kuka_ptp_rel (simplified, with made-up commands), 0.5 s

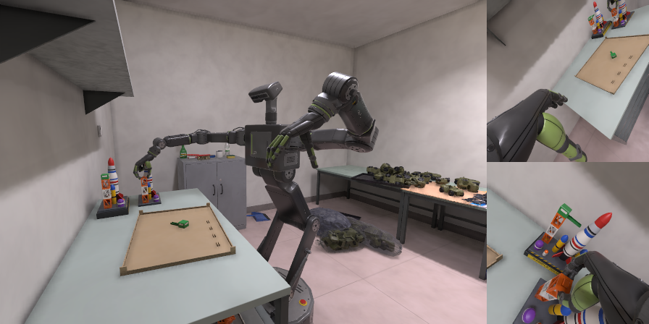R joints 88 68 -94 71 80 -49 22, 576 -515 174, 0 3 -100, 97 -24 -1, 29, tips 15 24 124, 24 68 125, 7 68 125, -10 42 56, -22 42 51. L joints 104 80 -76 74 111 -90 -41, 442 500 364, 1 -1 -100, -76 65 -1, 96, tips 15 12 123, 21 -106 124, 4 -106 125, -13 -107 122, -28 -104 102. Torso joints 446. Base. Camera 910 880 459, -61 -78 -15, -79 62 0

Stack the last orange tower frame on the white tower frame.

R: PTP_REL {A1 -0.10, A2 -0.05, A3 -0.01, A4 -0.06, A5 0.00, A6 0.10, A7 0.01}
R: GRIP(34.3)
R: SET_thumb({thumb_x -1.7, thumb_y -17.2, thumb_z 3.6})
R: SET_index({index_x 1.2, index_y 10.8, index_z 1.8})
R: SET_middle({middle_x 0.3, middle_y 9.9, middle_z 2.0})
